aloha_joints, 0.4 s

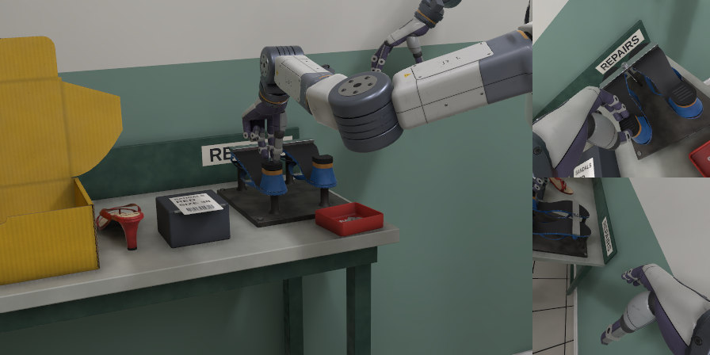R joints 10 141 -42 125 -34 11 159, 388 -474 249, 0 0 -100, 100 0 0, 96, tips 15 -12 123, 21 106 124, 4 106 125, -13 107 122, -28 104 102. L joints 71 12 -71 75 66 -62 3, 621 -76 139, 0 0 -100, -57 82 0, 21, tips 15 -28 125, 24 -64 126, 6 -65 126, -10 -40 66, -21 -39 60. Torso joints 698. Base. Camera 272 1380 494, 23 -94 -26, -97 -23 -3
[1.235, 0.212, -1.239, 1.309, 1.149, -1.077, 0.056, 0.22, 0.015, -0.028, 0.125, 0.024, -0.064, 0.126, 0.006, -0.065, 0.126, -0.010, -0.040, 0.066, -0.021, -0.039, 0.060, 0.170, 2.455, -0.739, 2.175, -0.597, 0.193, 2.772, 1.00, 0.015, -0.012, 0.123, 0.021, 0.106, 0.124, 0.004, 0.106, 0.125, -0.013, 0.107, 0.122, -0.028, 0.104, 0.102, 0.698, 0.000, 0.000, 0.000]

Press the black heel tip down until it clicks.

[1.226, 0.211, -1.242, 1.305, 1.144, -1.069, 0.053, 0.10, 0.015, -0.034, 0.124, 0.023, -0.059, 0.125, 0.006, -0.060, 0.125, -0.010, -0.040, 0.066, -0.021, -0.039, 0.059, 0.170, 2.455, -0.738, 2.174, -0.597, 0.193, 2.772, 1.00, 0.015, -0.012, 0.123, 0.021, 0.106, 0.124, 0.004, 0.106, 0.125, -0.013, 0.107, 0.122, -0.028, 0.104, 0.102, 0.698, 0.000, 0.000, 0.000]
